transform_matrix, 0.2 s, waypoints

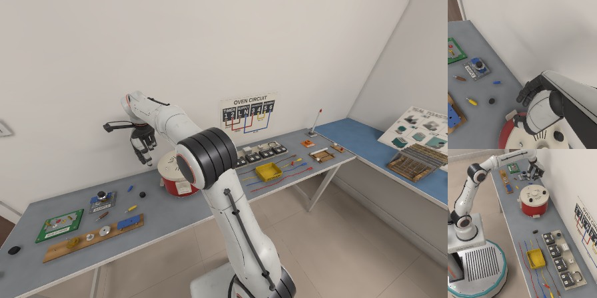R 661 262 192, -31 -7 -95, 88 35 -31, 33, tips 21 39 176, 34 93 178, 9 93 178, -14 57 93, -30 56 85. Camera 22 124 682, 73 -30 -61, -38 -92 0
matrix: -0.349 0.884 -0.310 0.661 0.936 0.346 -0.068 0.262 0.047 -0.314 -0.948 0.192; gripper: 0.033; thumb: 0.021 0.039 0.176; index: 0.034 0.093 0.178; middle: 0.009 0.093 0.178; ring: -0.014 0.057 0.093; little: -0.030 0.056 0.085

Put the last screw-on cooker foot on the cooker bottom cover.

matrix: -0.552 0.788 -0.272 0.654 0.829 0.553 -0.081 0.282 0.087 -0.270 -0.959 0.177; middle: 0.008 0.094 0.177
